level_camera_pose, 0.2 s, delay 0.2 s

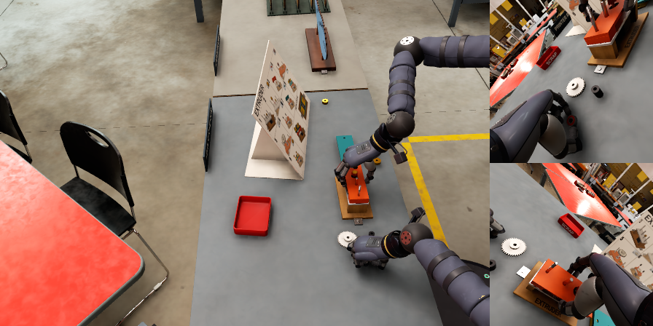R 255 1005 930, 0 100 0, -100 0 0, 52, tips 15 11 124, 24 78 126, 7 78 125, -10 40 66, -21 39 59. L 253 1088 700, 0 100 0, 86 0 -51, 14, tips 17 -26 107, 18 -66 107, 7 -44 65, -10 -41 57, -22 -41 52. Base. Camera 1923, -5 70 71, 100 7 0
R564751483500600500400500500052t500500500i500500500m500500500r500500500l500500500 L563772425500600500586500449014t500500500i500500500m500500500r500500500l500500500 B500500500

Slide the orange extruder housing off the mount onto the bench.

R564750482500600500400500500033t504543488i498480496m499482494r500500495l501501496 L563772425500600500586500449018t499501500i499494500m500501509r500502505l501502505
